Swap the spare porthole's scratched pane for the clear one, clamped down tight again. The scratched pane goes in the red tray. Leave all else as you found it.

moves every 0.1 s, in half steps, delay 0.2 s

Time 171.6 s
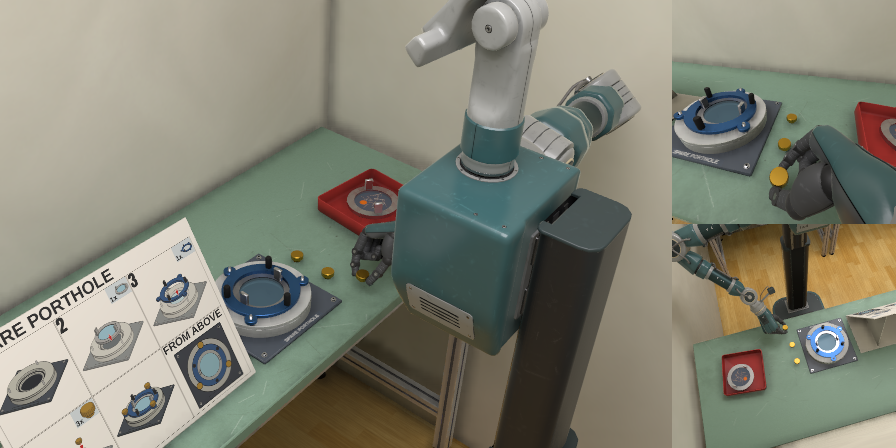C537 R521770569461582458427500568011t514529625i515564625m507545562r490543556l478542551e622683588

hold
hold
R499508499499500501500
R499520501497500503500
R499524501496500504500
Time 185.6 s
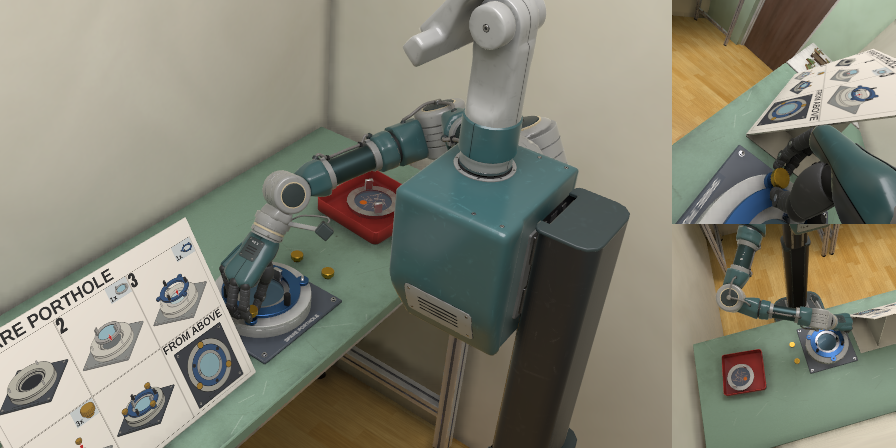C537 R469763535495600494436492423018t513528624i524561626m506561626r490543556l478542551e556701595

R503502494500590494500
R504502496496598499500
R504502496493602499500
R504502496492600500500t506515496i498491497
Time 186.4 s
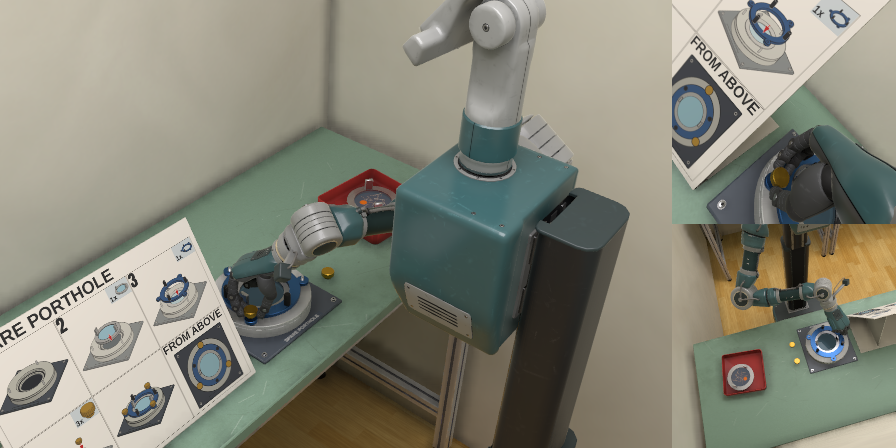C537 R469763535495600494408498538018t514529624i524562626m506561626r490543556l478542551e563732573

hold
hold
Rt503513497
Rt501506499i499495499m500496499
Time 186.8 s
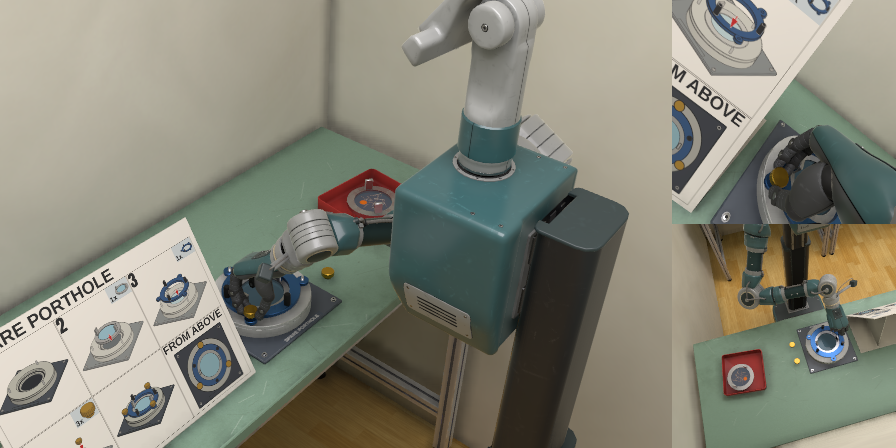C537 R469762535495600493416499555018t516529624i524563626m506561626r490543556l478542551e561735569

Rt500499500i500499500m500499500
Ri500501500m500501500
Rt500498499i500501499m500501499
Rt500498500i500501499m500501499
Rt500496500i500503500m500502499
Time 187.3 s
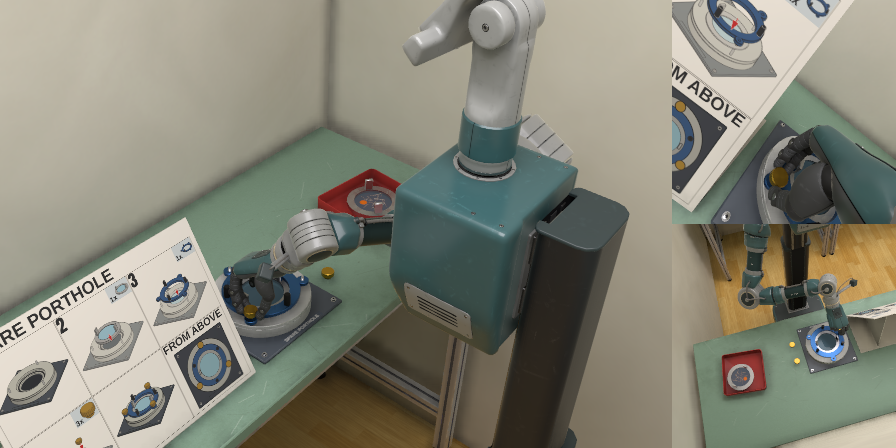C537 R469762535495600493416499554022t516528624i524565627m506564627r490543556l478542551e561735569

Rt500491501i499510500m500510499r500499502l501498502
Rt500493500m500512498r500498506l500498505
Ri500505499m500507499r500499504l500499504
Rm500501500r500499502l500499503
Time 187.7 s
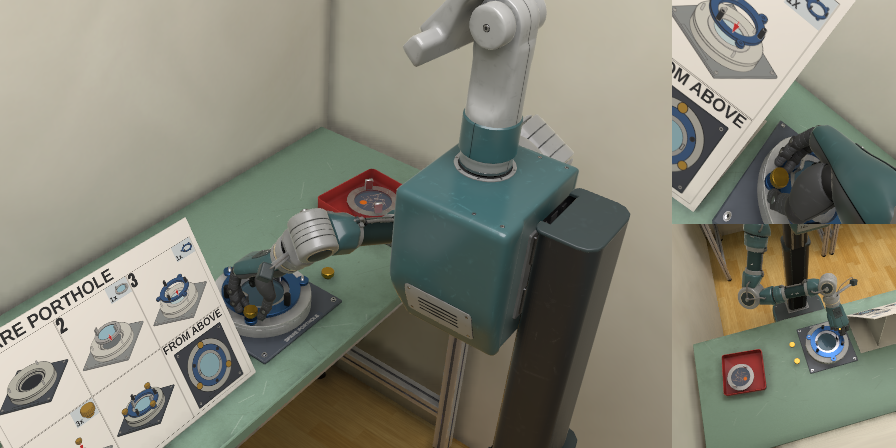C537 R469762535495600493416499554031t515523624i524570626m506568626r490542556l478541551e561735569

Rr500500502l500500502
hold
R507500493r500500502l501500502
R518502484r500500502l501500502
R525502488r500500502
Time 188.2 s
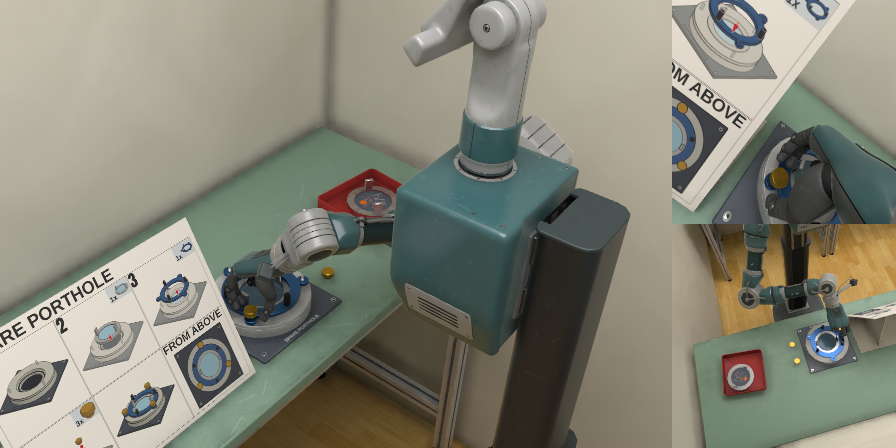C537 R469762535495600493416499554041t515519624i524575625m506575625r490541562l478539557e561735569

R526502505r500500502l500500502
R526502514i500497500
R529500511i499494500m500498500r500499501
R527500501i498491499r500499501
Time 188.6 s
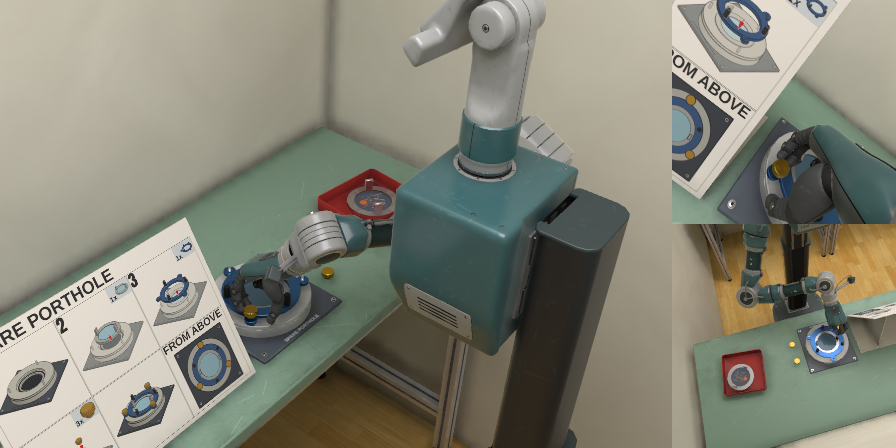C537 R473762534494600493416499554044t515519624i525579626m506576625r490541565l479539559e564735569

R524502492i498488499
R517502480i499487499
R511500469i500487499
R501500462i501490499
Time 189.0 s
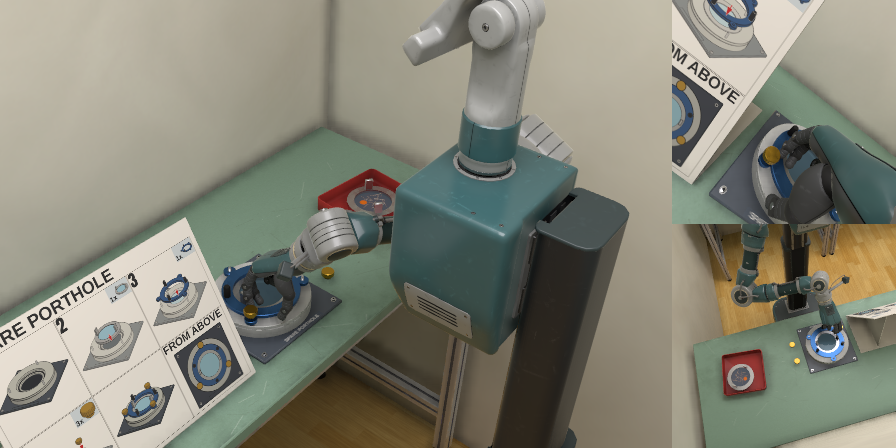C537 R478762536494600494416499555043t515519624i523579626m506574625r490540566l478539560e569735571

R489500456i501493499
R481500462i502500500e471508486
R477500469i501503500e469506489
R471502470i502505500e469504487
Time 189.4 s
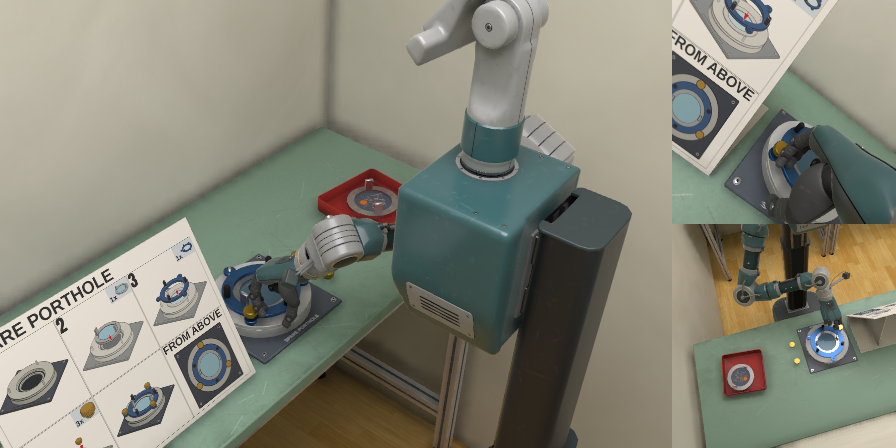C537 R479762531495600494417499555036t515519624i523566624m504573625r490540566l478539560e566737567

R465502470i501506501m504506501
R463504478i501506501m505511503
R467508499i500504501m504515505
R482506519m503515504
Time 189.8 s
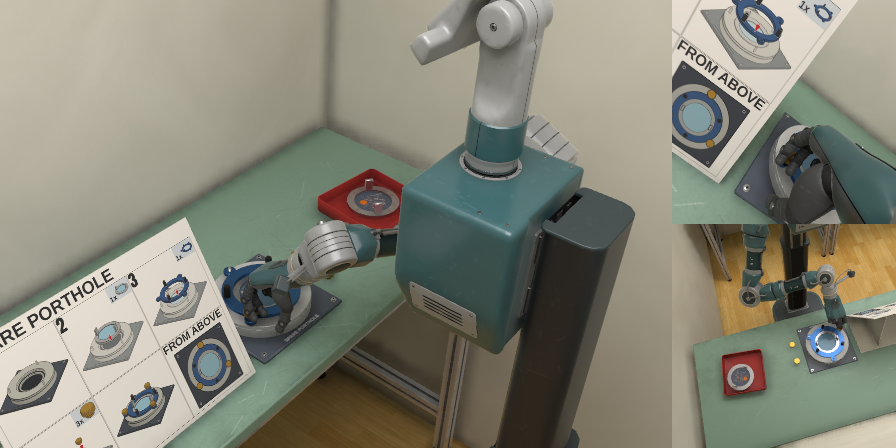C537 R476761527494600494417498556033t515519624i524570625m505563622r490540566l478539560e561738565

R495500526i499501500m500504500
R506498525m498497499
R512498522
R517500525m498493499
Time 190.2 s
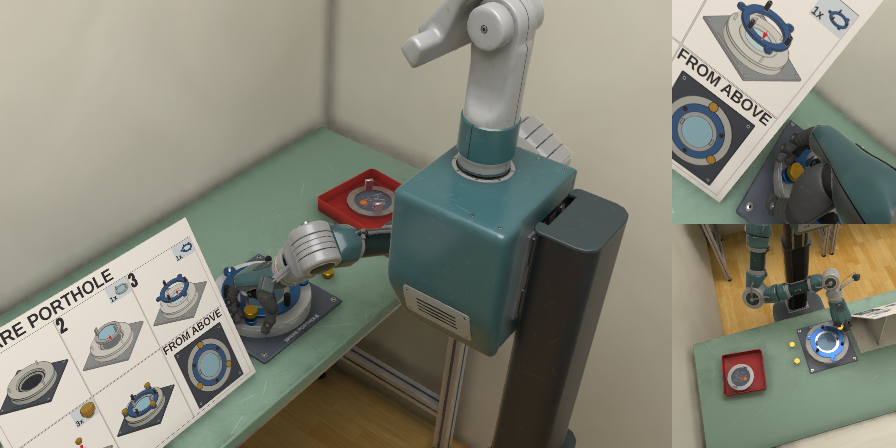C537 R471762529495600493416499554044t515519624i524574625m509580626r490540566l478539560e560737566

R522500524m498491498
R526502519m499491498
R529500511i499494500
R527500501i498491499m500501500
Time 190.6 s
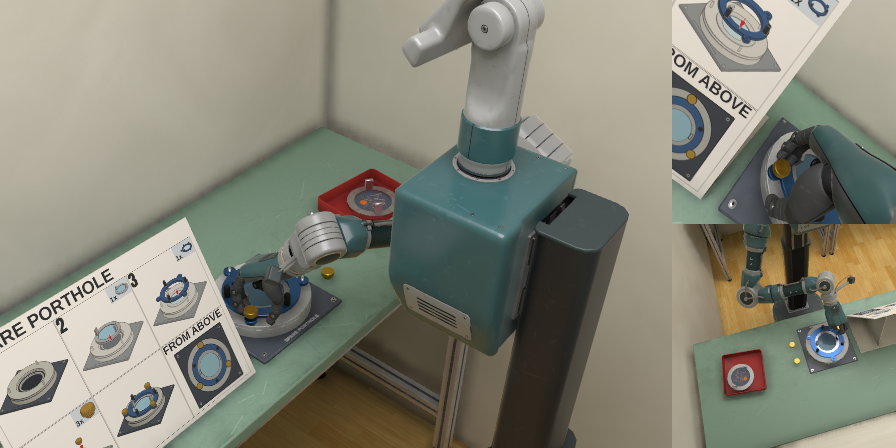C537 R473762535494600493416499554043t515519624i525580626m506574625r490540566l478539560e566735570

R522500488i499489499m500503501
R515502478i499488499e503502500
R508500469i500489499e494504494
R501500462i501491499
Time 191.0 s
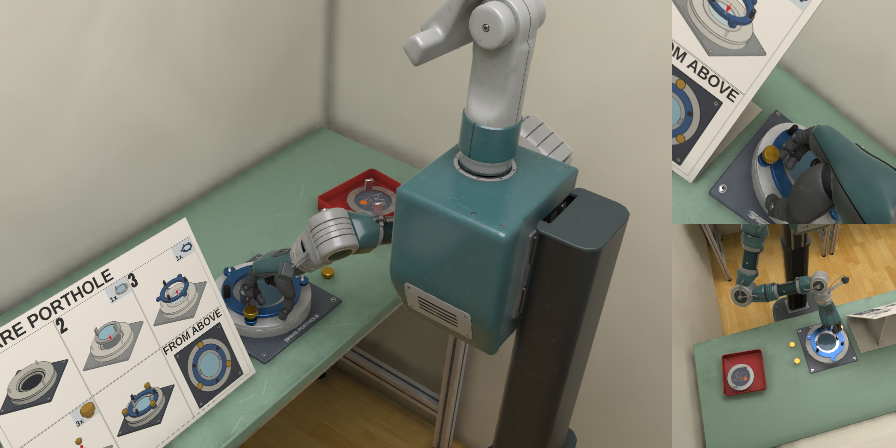C537 R478762536494600494416499555042t515519624i523578626m506573625r490540566l478539560e569735571

R492500456
R482500458i502500500
R477502469i501504501
R471502470i501505501
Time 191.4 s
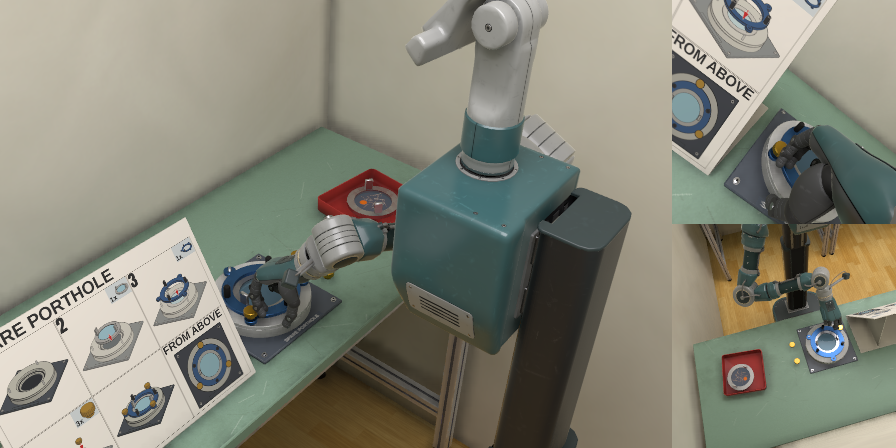C537 R479762531495600494417499555036t515519624i523566624m505573625r490540566l478539560e566737567

R465502472i501506501m503506502
R464504480i500505500m504512503
R469508501i500503500m503516504
R483508517m503516504
